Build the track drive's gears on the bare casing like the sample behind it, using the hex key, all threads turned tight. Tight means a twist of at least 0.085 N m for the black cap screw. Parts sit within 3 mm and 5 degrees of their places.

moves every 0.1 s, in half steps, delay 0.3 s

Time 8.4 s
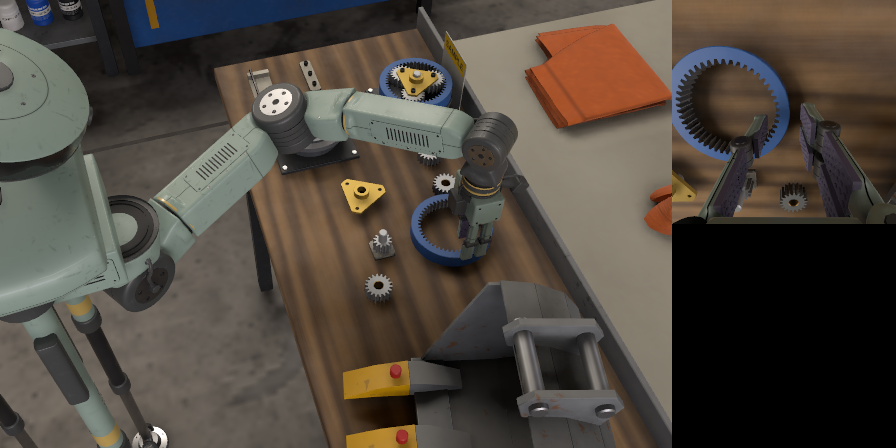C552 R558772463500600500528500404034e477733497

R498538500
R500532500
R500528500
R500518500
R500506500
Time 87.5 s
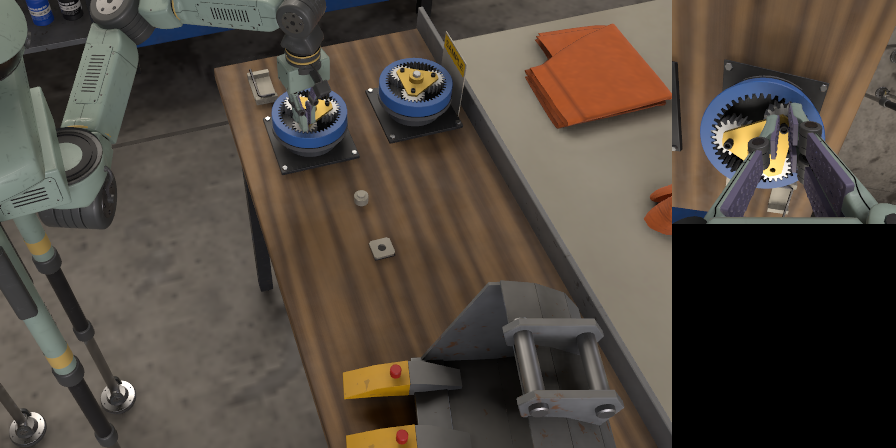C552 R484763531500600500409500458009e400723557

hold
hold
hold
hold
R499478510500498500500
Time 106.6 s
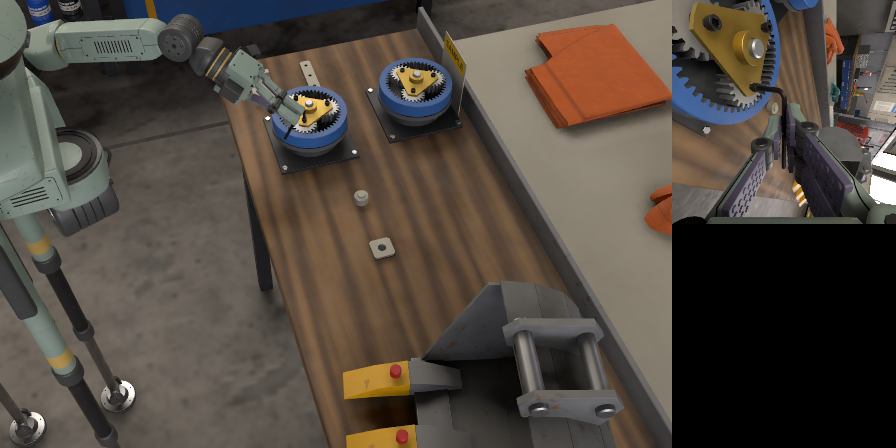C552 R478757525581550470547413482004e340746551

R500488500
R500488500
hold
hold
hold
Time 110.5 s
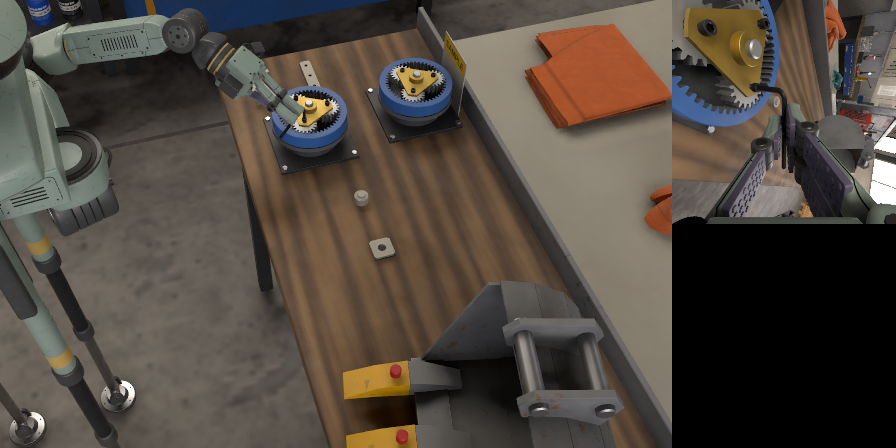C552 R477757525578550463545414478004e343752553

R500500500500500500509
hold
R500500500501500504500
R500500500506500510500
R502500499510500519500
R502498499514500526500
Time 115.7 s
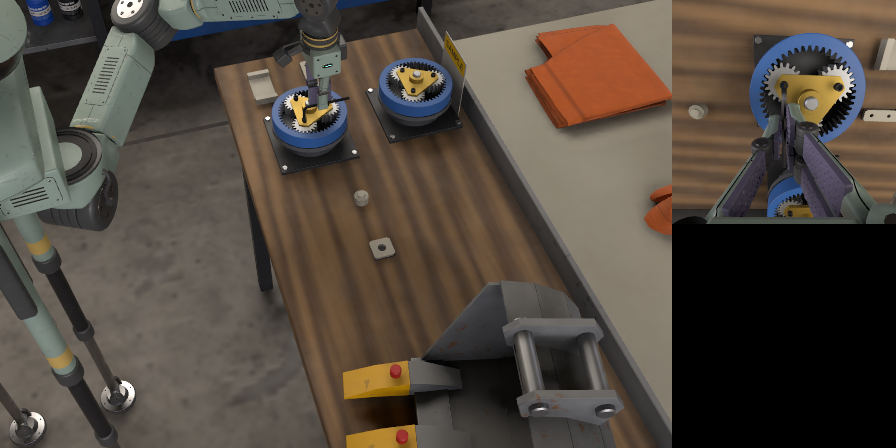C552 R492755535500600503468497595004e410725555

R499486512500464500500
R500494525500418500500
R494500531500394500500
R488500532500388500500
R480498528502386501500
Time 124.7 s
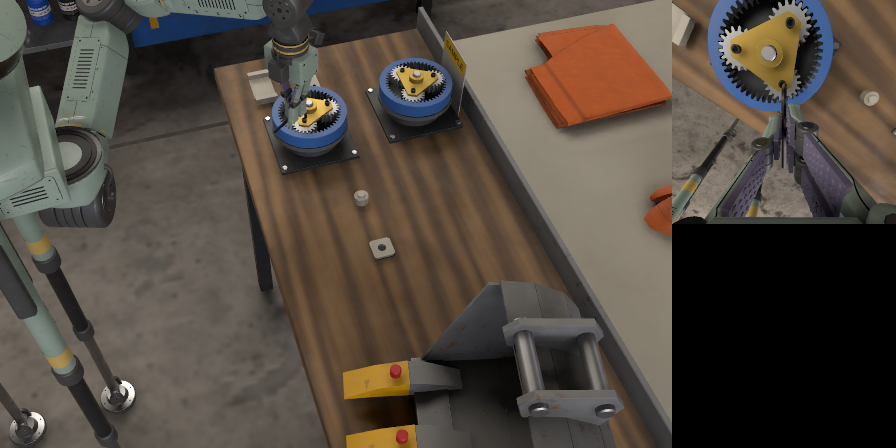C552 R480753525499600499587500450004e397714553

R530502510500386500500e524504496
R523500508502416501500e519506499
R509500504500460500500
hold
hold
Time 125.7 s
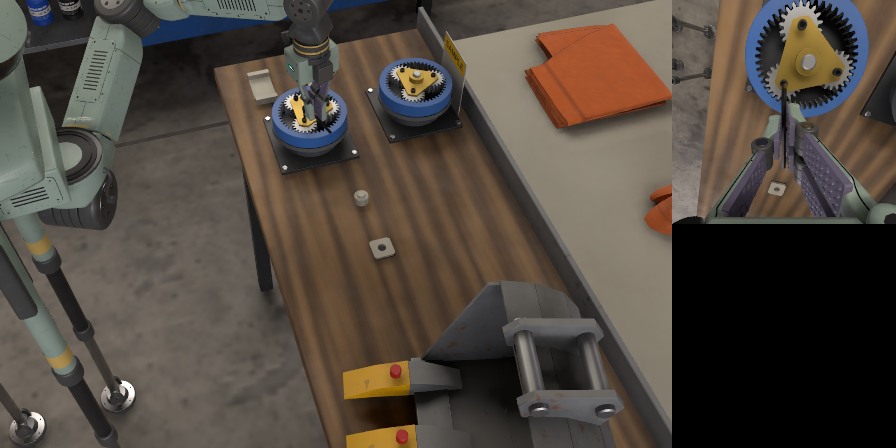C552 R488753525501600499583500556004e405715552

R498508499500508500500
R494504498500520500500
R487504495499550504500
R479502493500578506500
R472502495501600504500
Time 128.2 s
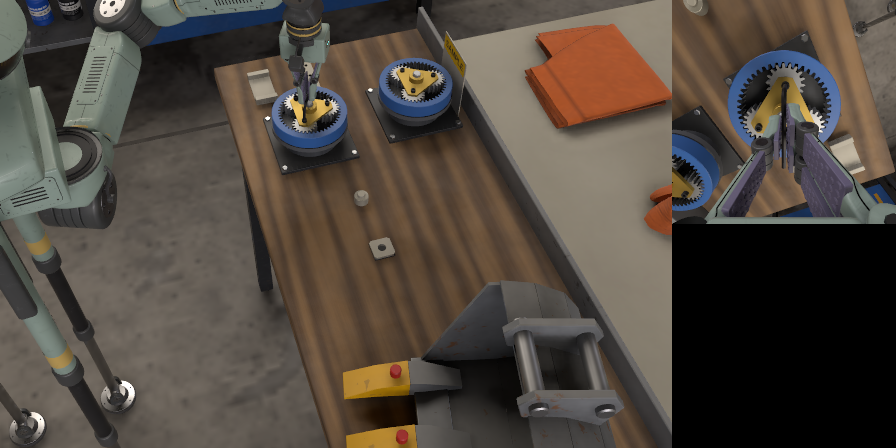C552 R486756540502600499405502530004e401725558

R514500469499618498500e522500493
R508500471499604498500e519504497
R502500476498582499500
R500494485498550499500
R500486494
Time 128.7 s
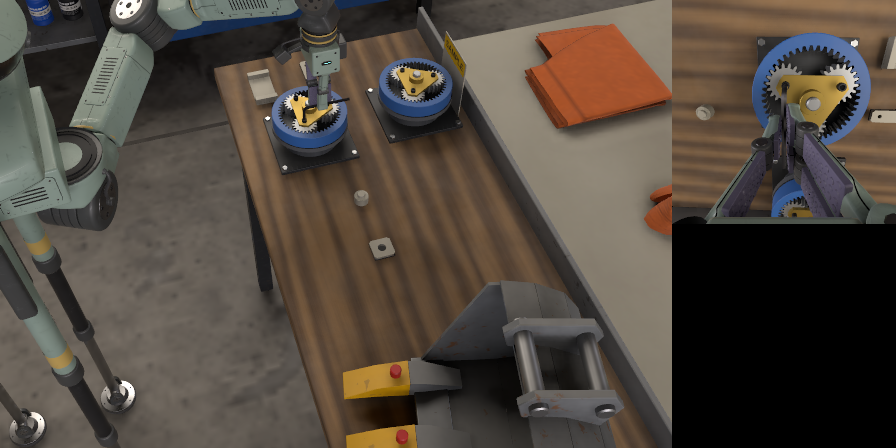C552 R492756534501600498479502598004e409725556

R499486510500470500500
R498492524500422500500
R494500531500394500500
R488500532500386500500e462466494
R480500528500386500500e461474498
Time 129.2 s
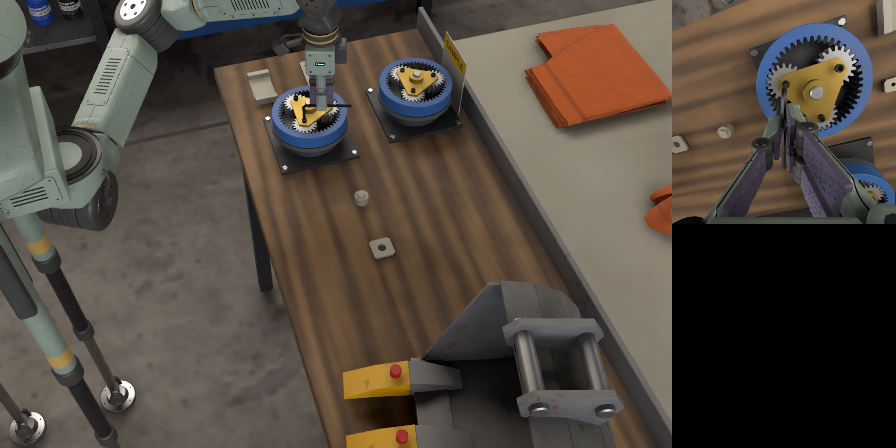C552 R492754532500600497501503600004e411726555

R474498522500388500500e459480500
R471500515499388502500
R468500510499386502500
R466500504501386502500e464484497
R466498497500386500500e472502505
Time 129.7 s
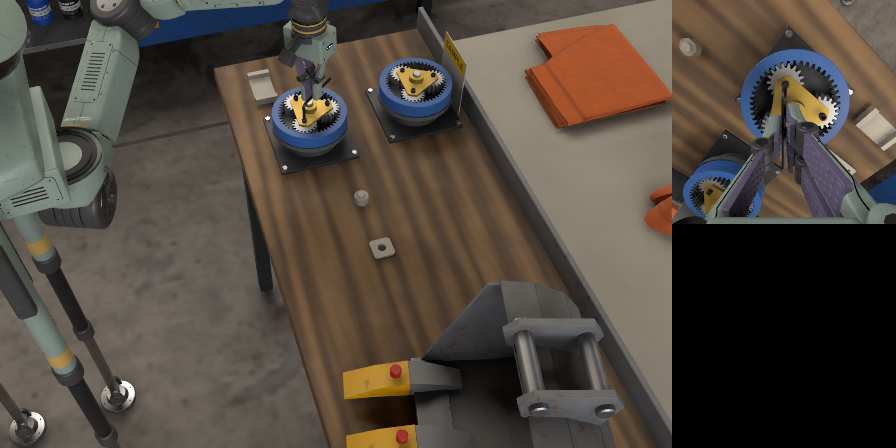C552 R487754540503600499411503546004e402719555

R470500490500386500500e475500502
R471500484499384502500e481500501
R477498477499388502500e488496499
R480500472499386502500e492494498
R487500470500386500500e501494496
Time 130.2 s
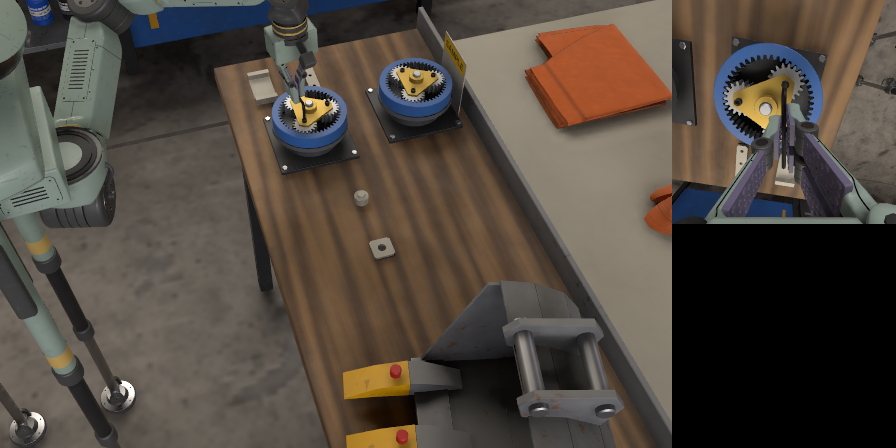C552 R479754539503600502416503447004e392716554

R494500467500388500500e507494496
R500500467499386502500e516494496
R506500469499386502500e525502500
R514500471500384500500e526496496
R519500474500388500500e529494493
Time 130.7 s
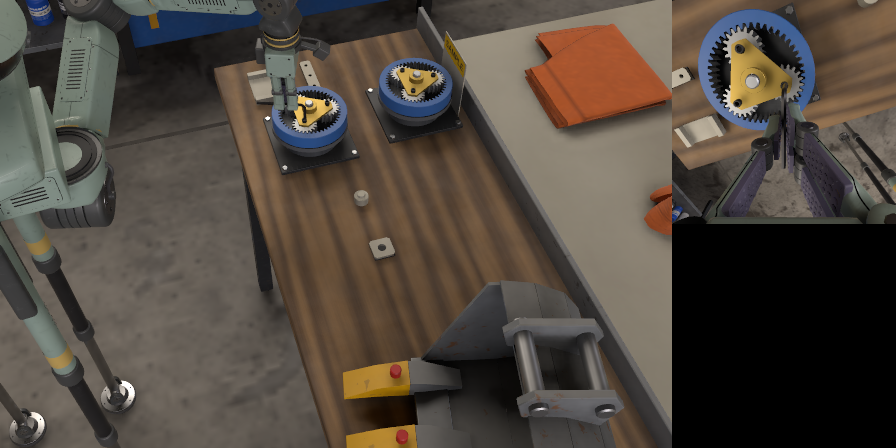C552 R475754531500600503503503400004e391714554

R524500479500388500500e534502496
R529500483500386500500e537510499
R532500490500386500500e534502495
R532500496500386500500e531500494
R530500504500388500500e528506497
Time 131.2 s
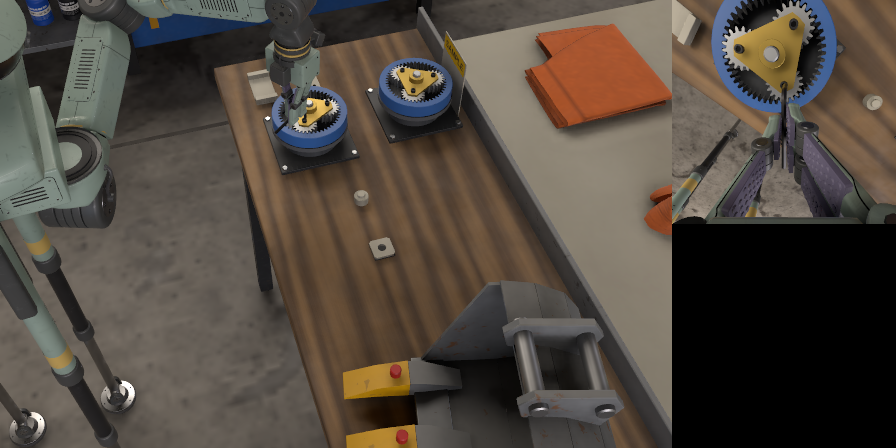C552 R480754525497600501588503452004e398714553

R529500509500388500500e519494492
R520500509500420500500
R509498504500464500500
R502500501
hold
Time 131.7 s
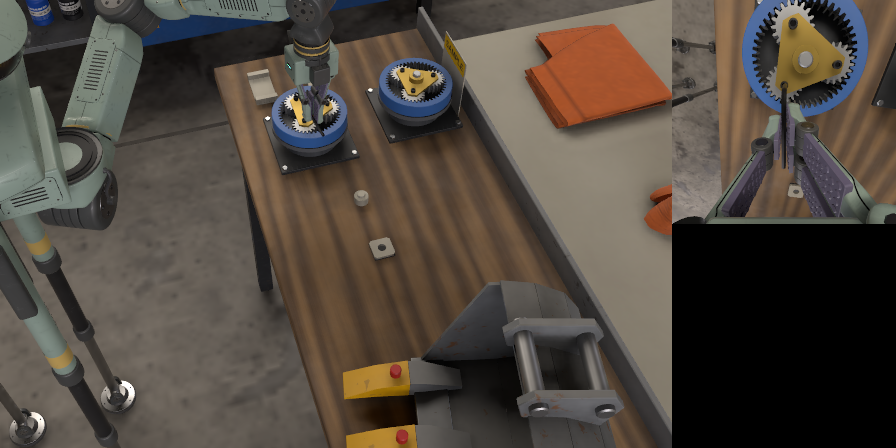C552 R488754525497600498587503550004e405714551

R500500500502500501500
R498502499
R498506499
R500508500
R500510500
R499508498500504500500
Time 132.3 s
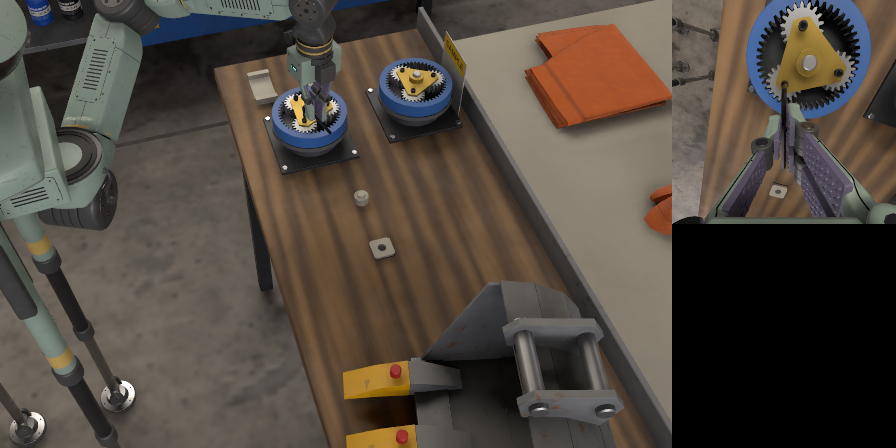C552 R488754525497600499583503556004e406712550

R496506499500514500500
R489506495498540501500
R481504493497570503500
R473502493499594504500
R468502498499608502500
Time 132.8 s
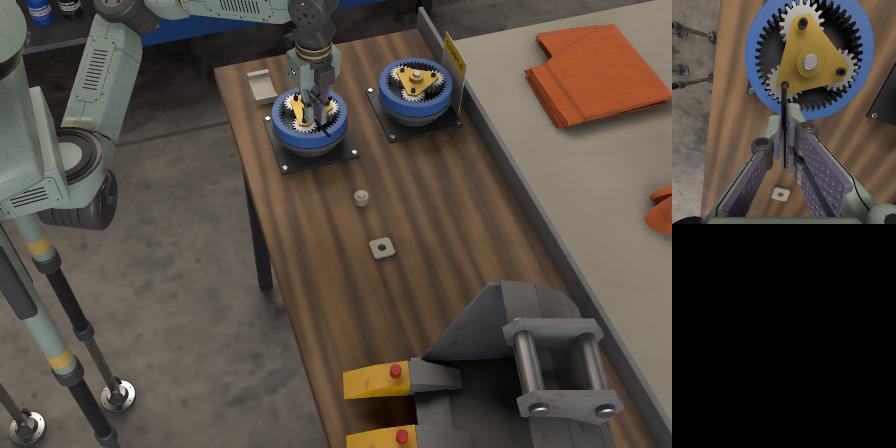C552 R488755525497600499585503552004e405713551

R466500505500614500500
R467500514500616500500e477526517
R472500522499616502500e473510509
R476502527501616502500e469506508
R484502531500614500500e473512509
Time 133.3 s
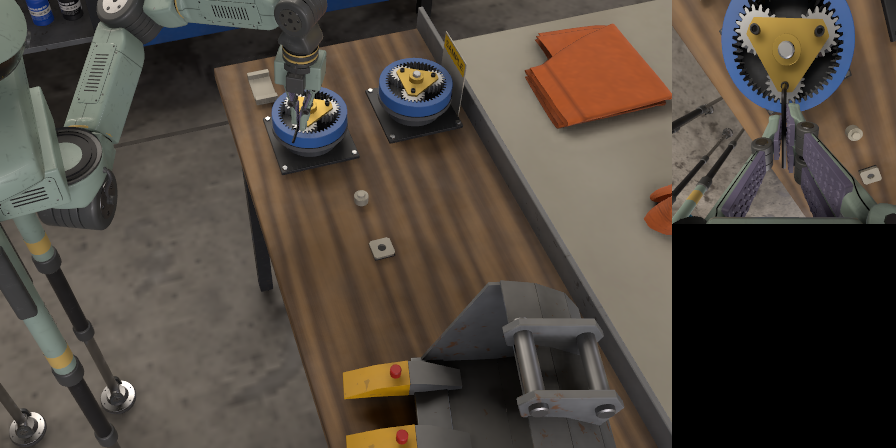C552 R481756524496600502595504470004e404722556

R489502532500610500500e475512508
R497502534500612500500e478506505
R504502534502612499500e484508504
R510502534501612498500e485502502
R517502531501612498500e499506502
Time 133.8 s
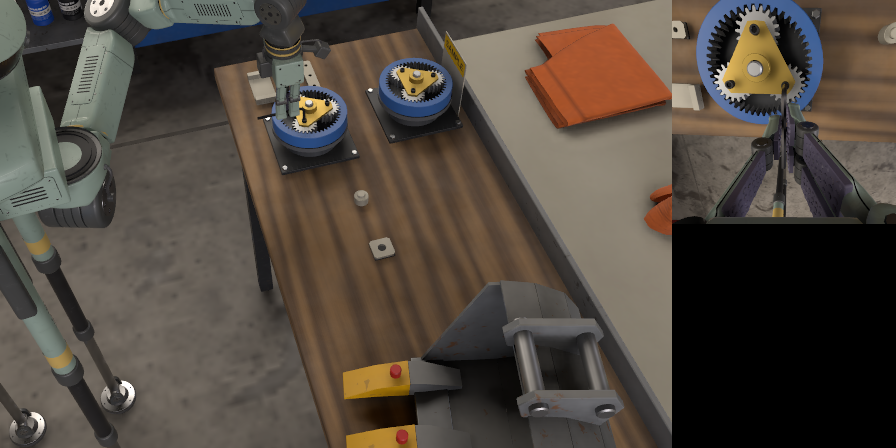C552 R475756529499600504531504405004e396725558

R524502527501612498500e504498499
R530502520502614499500e507490496
R533502515501618498500e518494496
R535502507501614498500e523500498
R537502501499618498500e528502497
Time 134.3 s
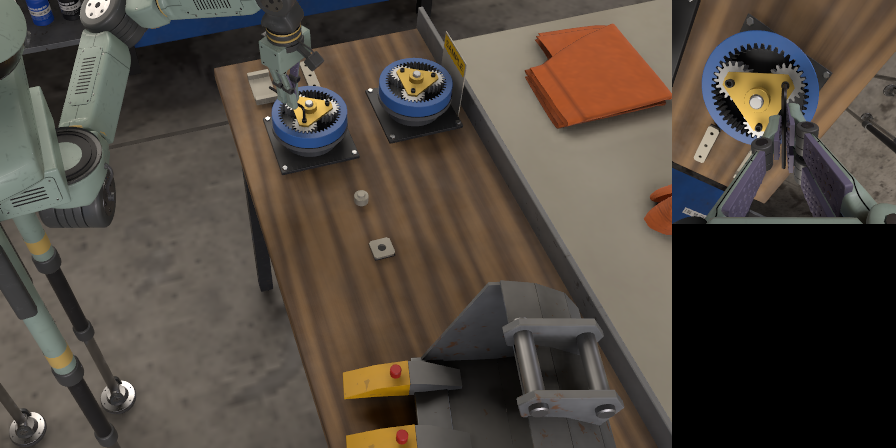C552 R477756538503600503435504424004e394727559

R537502493499618496500e531498494
R533502486499616496500e533500494
R531502477501618498500e534504495
R525502474501616498500e533496492
R519502468499618498500e533504494
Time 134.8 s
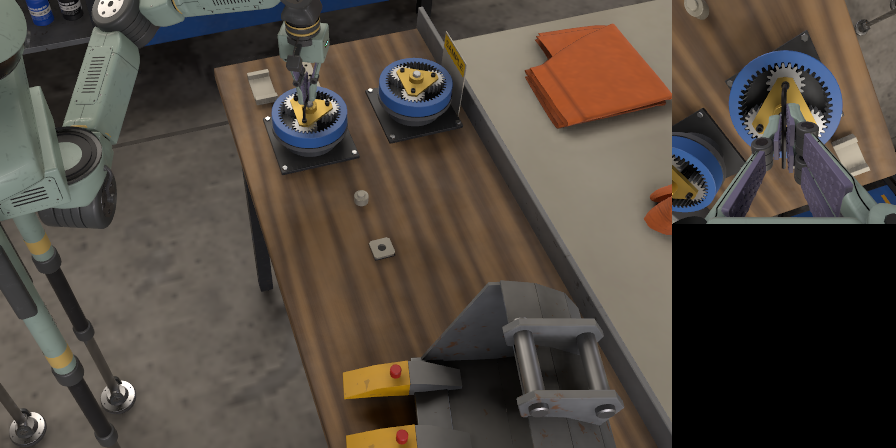C552 R486756541504600498405504532004e401726558

R512502468499606498500
R505502474498586499500
R501498482498558499500
R500490492498528499500
R499484504498488499500
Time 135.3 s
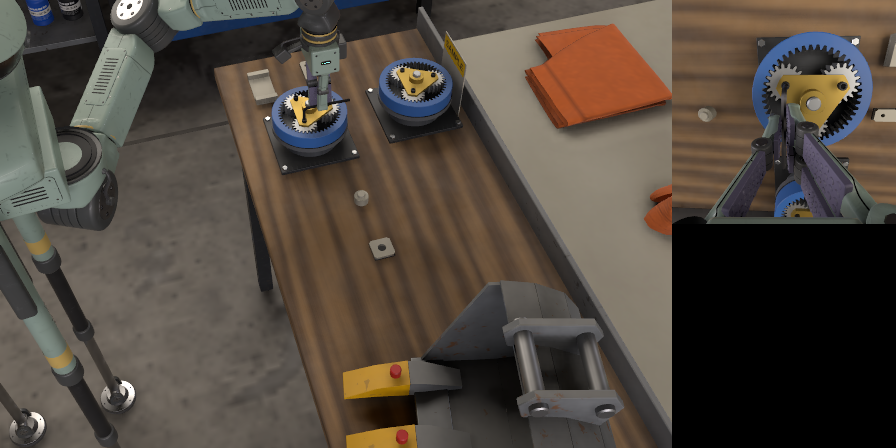C552 R492756534500600496481504598004e410727556

R497488520500436500500
R494496530502400501500
R488500530500390500500
R481500526500388500500e453466496
R476500523500386500500e453472498
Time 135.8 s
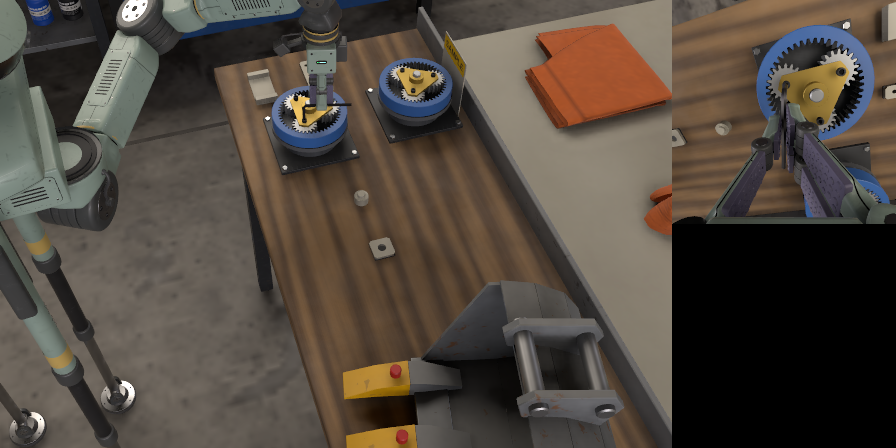C552 R492754533500600495486505599004e411727556

R471498517500388500500e459476498
R470500513500386500500
R468500504499388502500e457470491
R468498496499388502500e466482495
R468498489499386502500e475496500
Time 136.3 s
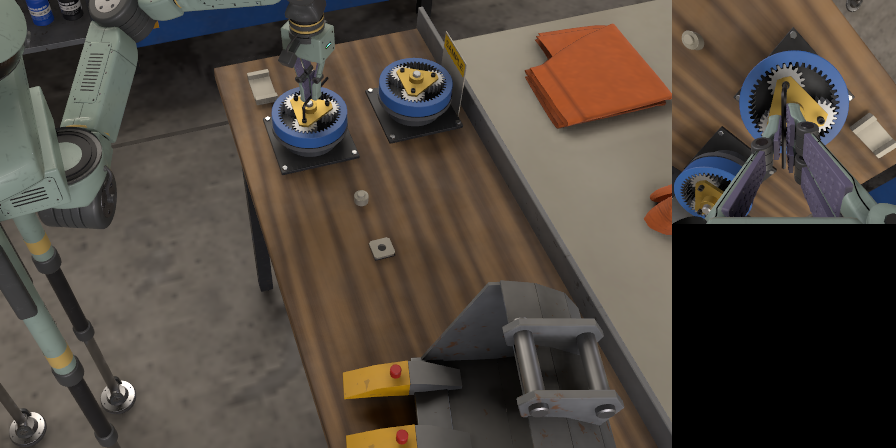C552 R487754540504600498408505539004e399720556

R471500484500388500500e478492496
R474500479500386500500e486496498
R480500474499386502500e499502502
R487500472499386502500e505494497
R492500467499384502500e512492495
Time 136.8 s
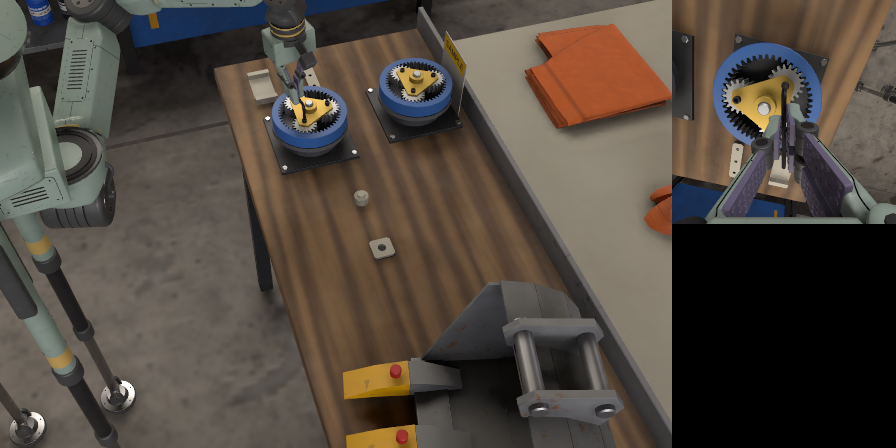C552 R478754539504600503420505441004e390715554

R500500467500388500500e521498497
R506500469500388500500e524492494
R512500470499388502500e529492493
R518500472499386502500e536500495
R524500479502388501500e538504497
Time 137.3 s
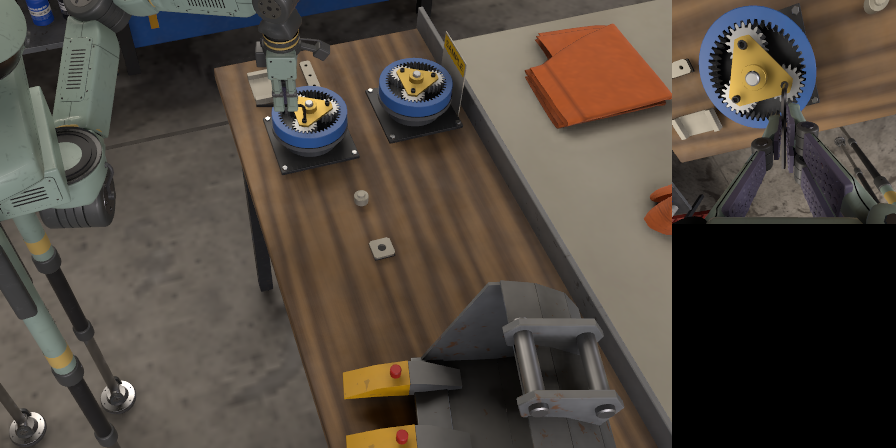C552 R475754531500600505511505401004e392714554

R529500483502386501500e536502495
R530500489500388500500e531496492
R532500496500388500500e530504495
R532498502500386500500e526502496
R531500508500388500500e523508500
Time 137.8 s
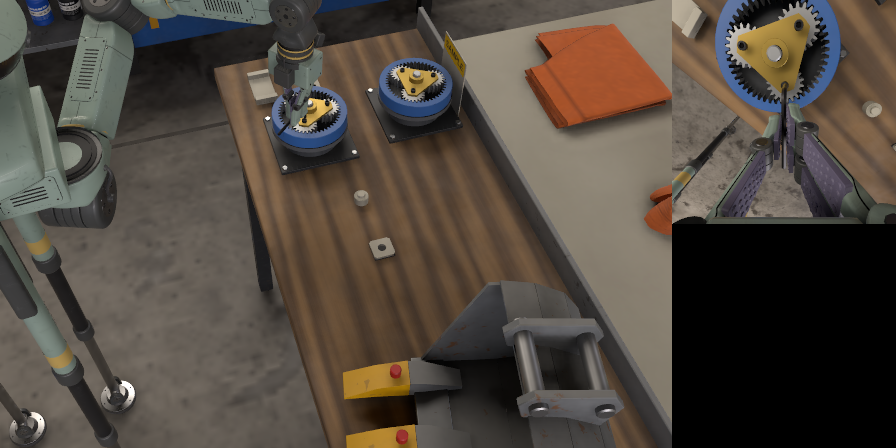C552 R481754524495600503591505459004e401714552

R522500510502410499500e513504499
R511502507502450501500
R504500501500486500500
hold
R500500500
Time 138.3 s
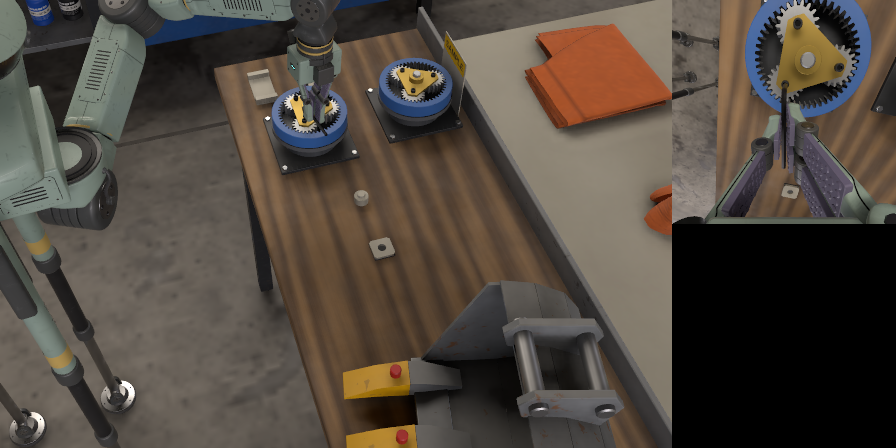C552 R488754525496600498585505553004e407715551

hold
R498504499
R498508499
R500510500
R500508500500502500500
R498506499500510500500
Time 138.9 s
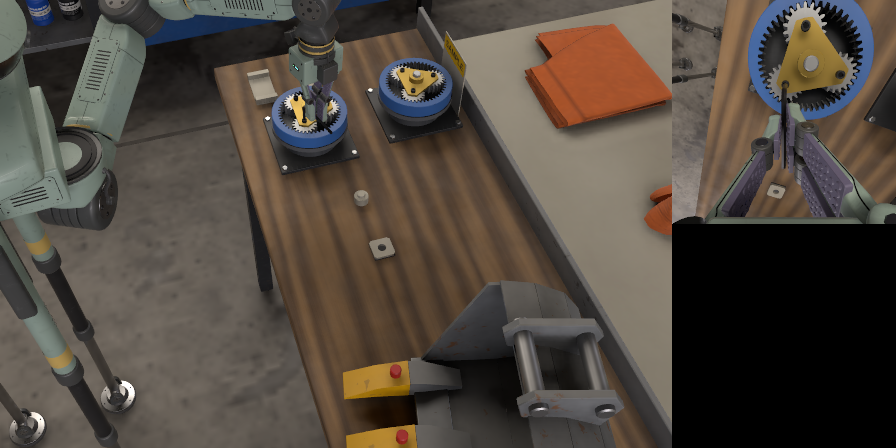C552 R489754525496600497581505558004e407714551

R491504496500530500500
R483504494500560500500
R475500492500584500500
R470500496499600502500
R468500502499606502500
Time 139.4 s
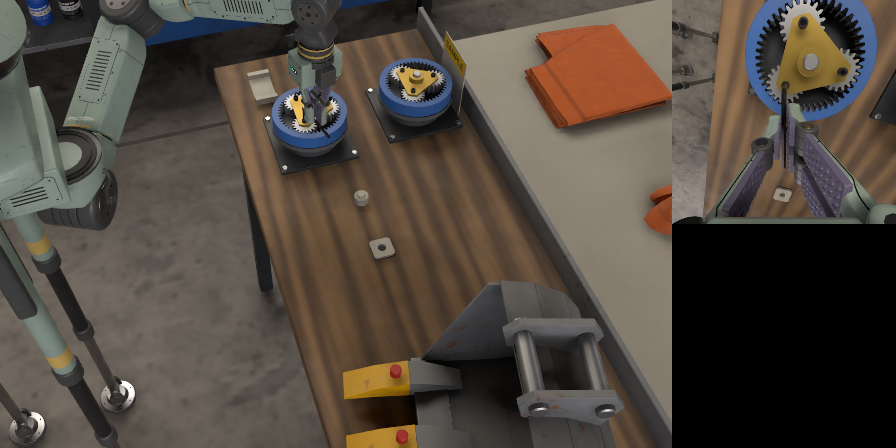C552 R488756525496600498587505550004e407716552

R467500508498608501500e480520513
R469500515499610502500e467500506
R474502520500608500500e467500506
R479502526500608500500e466498505
R484500529500610500500e470502505
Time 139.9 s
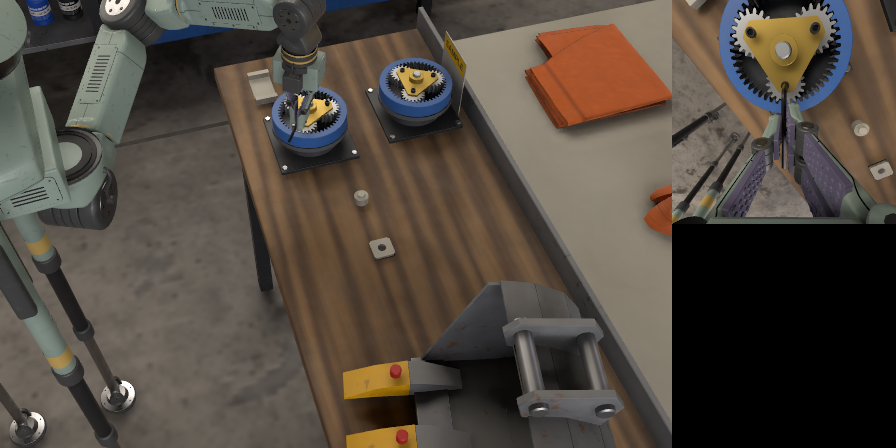C552 R480756524496600502593505463004e404723556

R489500532502612501500e474506506
R498500532500610500500e477500502
R504500534500610500500e482504504
R510502532501610498500e487504503
R517502529501610498500e497512505
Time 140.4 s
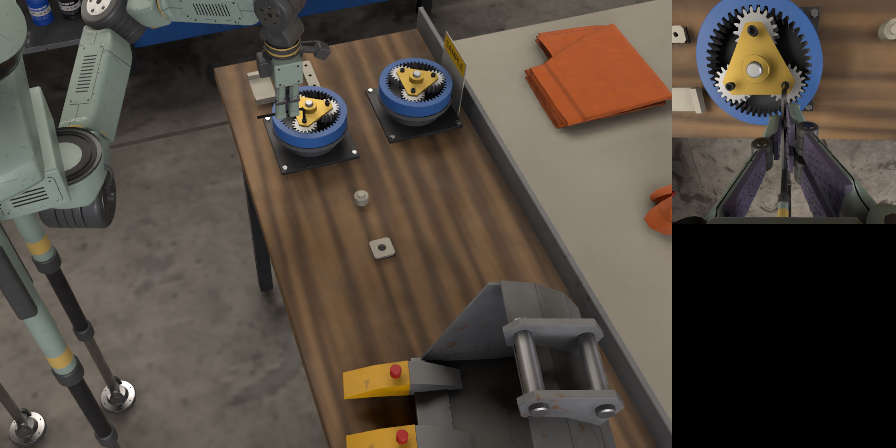C552 R475756530499600505518505402004e395724558

R523500524501612498500e502502501
R528500520501610498500e514508502
R531500514501612496500e516506500
R533500507501610496500e523506500
R535500501499610498500e526498496
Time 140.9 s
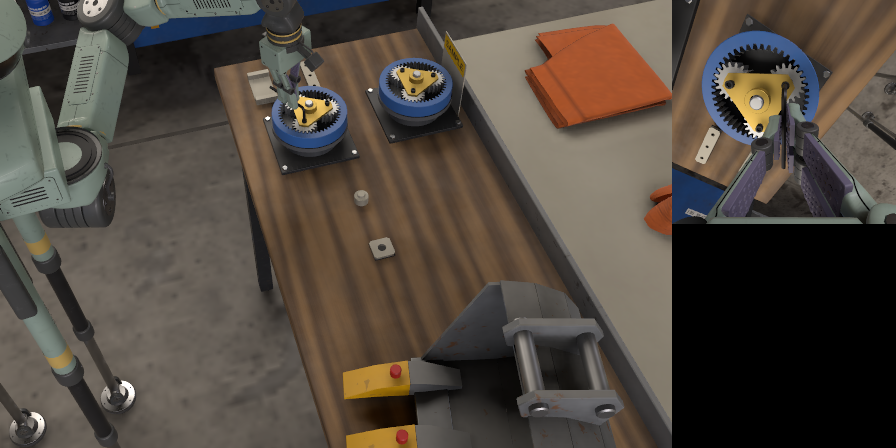C552 R478756539503600502426504433004e394725558

R534502495499612498500e530500495
R532500488499612498500e533512498
R527500482499604498500e528500495
R519500482499582498500e518494494
R513500483501568498500
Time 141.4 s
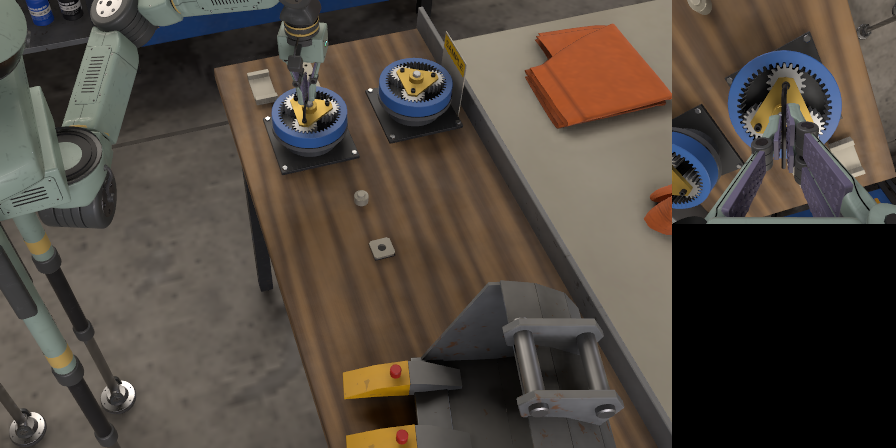C552 R486756541504600498404504527004e400726558

R511500482501568498500
R509502480498568499500e514498495
R507502479498568499500e512490493
R505502483498558499500e511498497
R503502490498532499500
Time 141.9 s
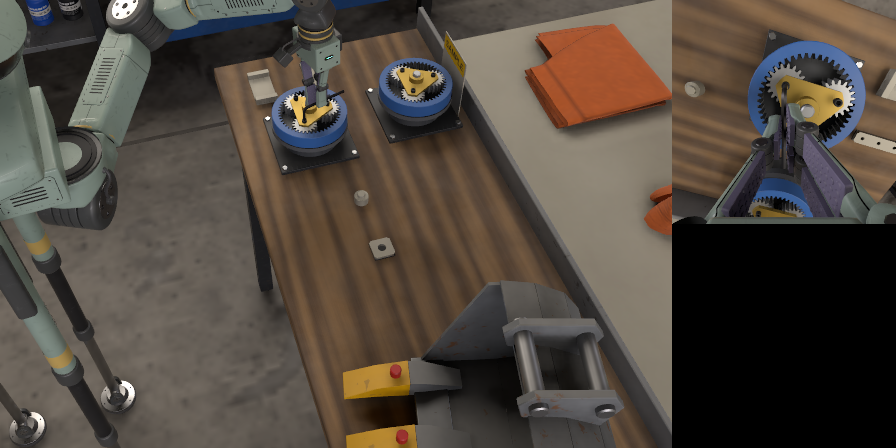C552 R491756536502600496450504587004e407727557

hold
hold
R500500500500492500500
R499500504500484500500
R499496504500486500500
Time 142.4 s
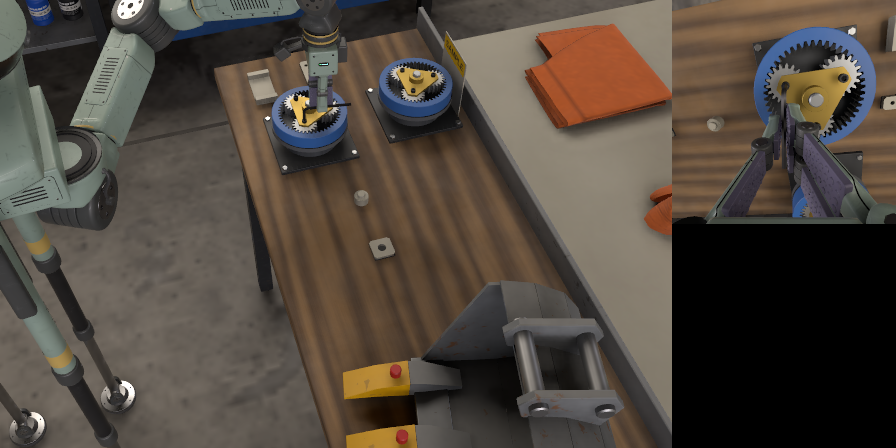C552 R492756534500600495486505599004e410726556

R499490502
R500486500500498500500
R499486502500492500500
R497492512500452500500
R492496523500410500500
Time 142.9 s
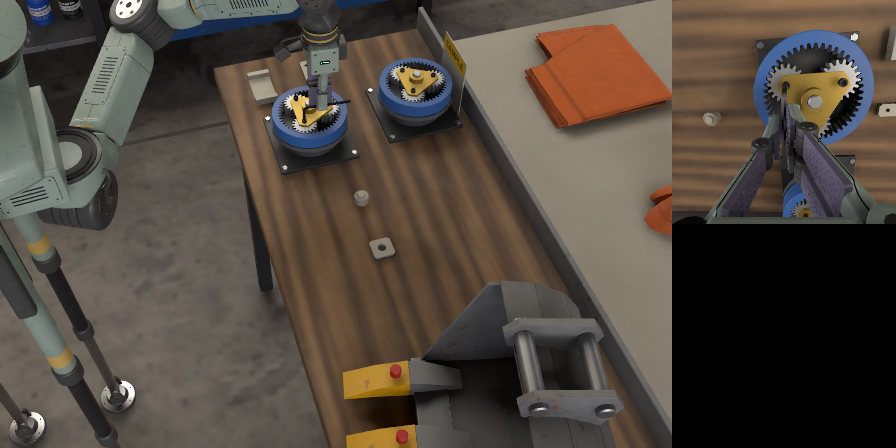C552 R492755534500600495478505597004e409725556

R487496528500388500500
R485494527500384500500e457460489
R484494523500384500500e463468490
R481496518500384500500e472482497
R480496511500386500500e481498503
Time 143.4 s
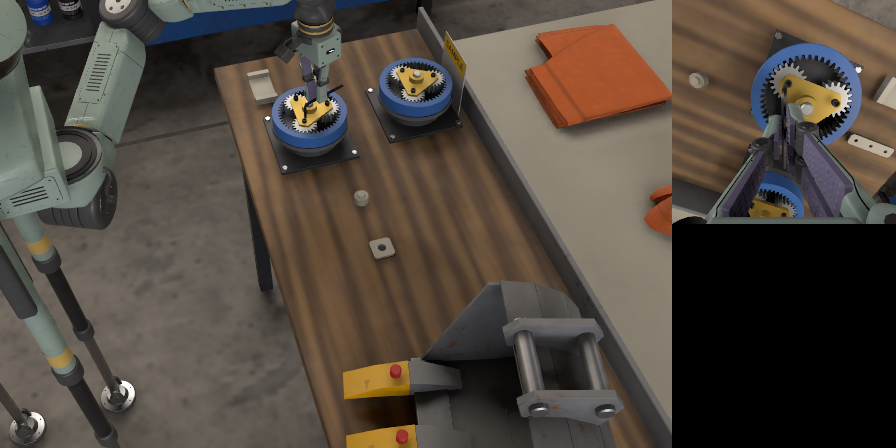C552 R490753538503600496431505572004e404720555

R481496508499384502500e484494500
R483496502499382502500e492498500
R486496496501382502500e494496498
R490498491501384502500e501496496
R495498486500382500500e507496496
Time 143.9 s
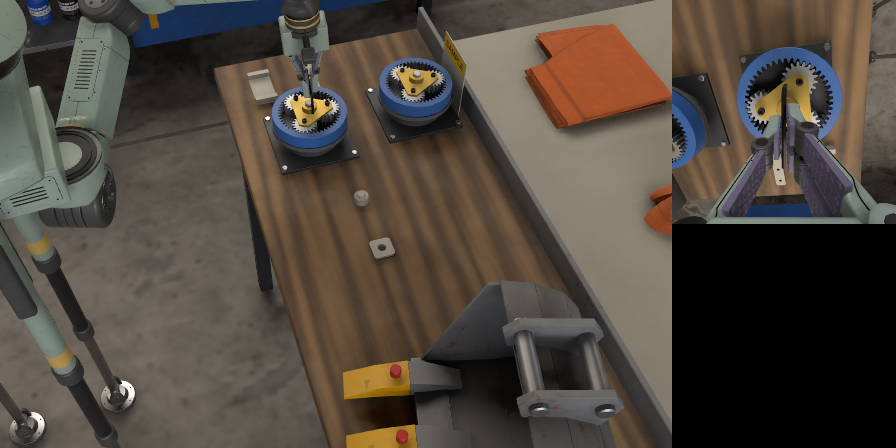C552 R486752542505600501403506474004e396716554

R502500486500386500500e512492495
R506500483500382500500e521498497
R513500483499384502500e525490490
R519502482500384500500e531498492
R525502484502382501500e532492488
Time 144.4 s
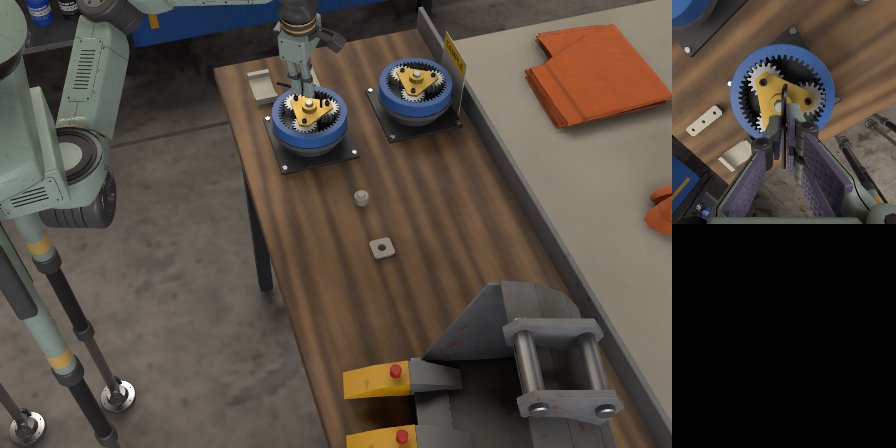C552 R484751540502600505476505403004e397714553

R528504489500384500500e537500493
R531504492500384500500e536496491
R532504496500384500500e537506493
R533504500502384501500e533504492
R532506504502382501500e527500491
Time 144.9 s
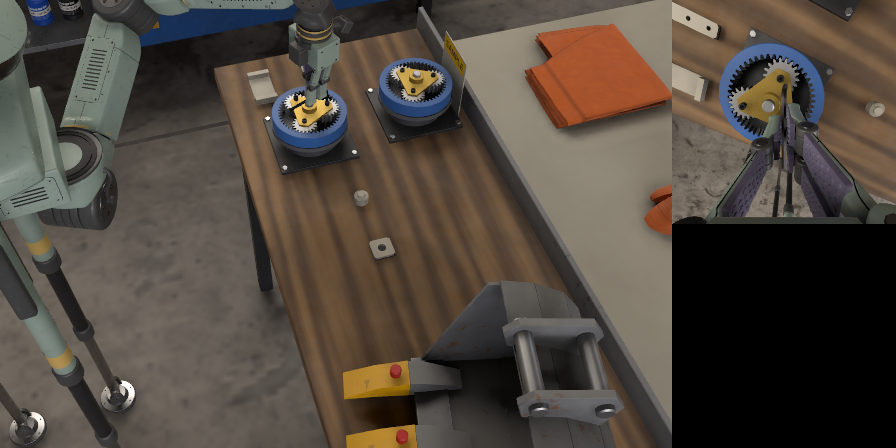C552 R489752536496600504573505432004e406713551

R532504511500382500500e525502492
R528500511500390500500e520502493
R518500509500430500500
R506500502502474499500
R500500500
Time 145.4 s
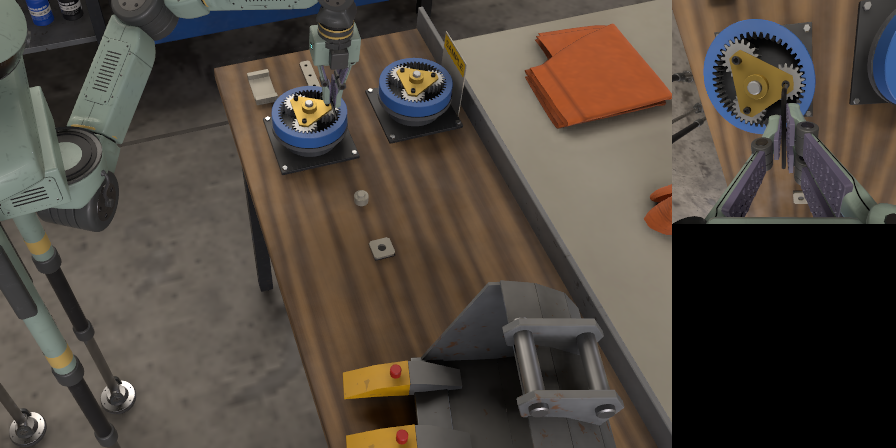C552 R498753536495600499595505531004e414714548

R500500500500500500500
hold
hold
R498502499
R498506501
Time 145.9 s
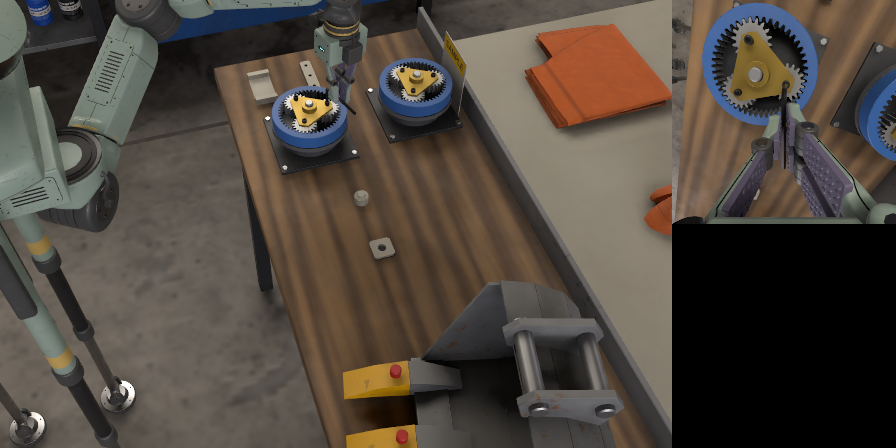C552 R500753537496600498580505559004e415713548

R499510502
R500510500
R499506498500506500500
R495506497500520500500
R487506495499548502500
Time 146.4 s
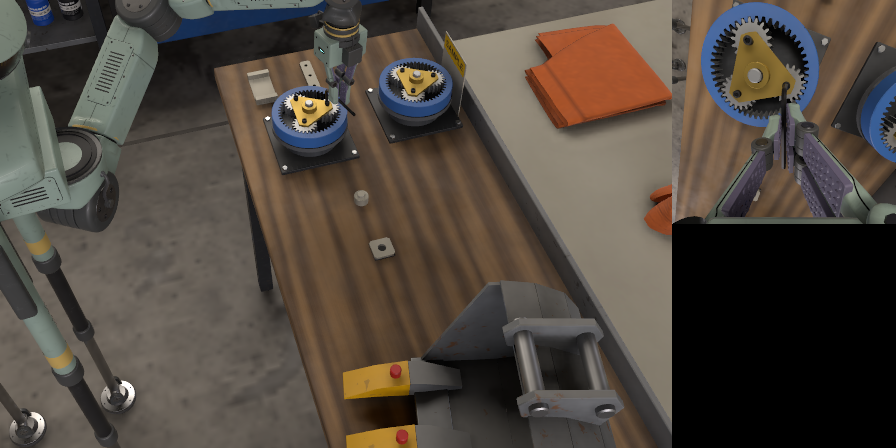C552 R500754537496600497581505559004e415714548

R478502490499578502500
R470502494499598502500
R468502498498608501500
R467502506498612501500
R468502512499612502500
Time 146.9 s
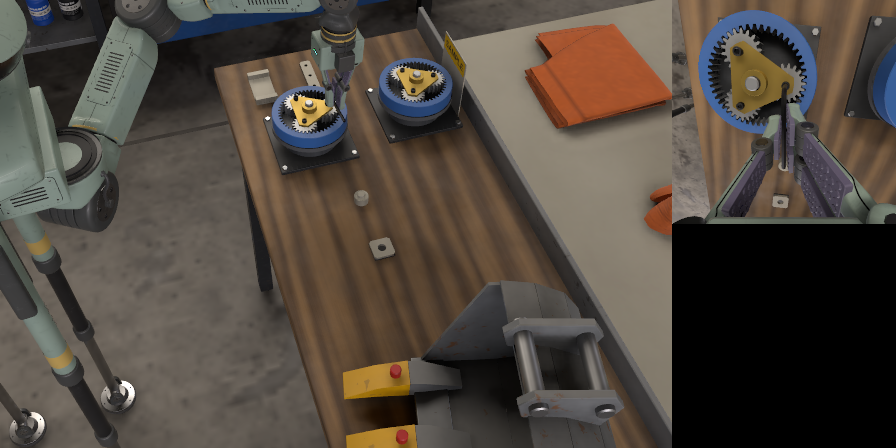C552 R497755536495600500596505529004e414716550

R472502520500612500500
R475502524500614500500e469514515
R482502530499616502500e472512511
R489502532500612500500e472498505
R495502534500614500500e480506507
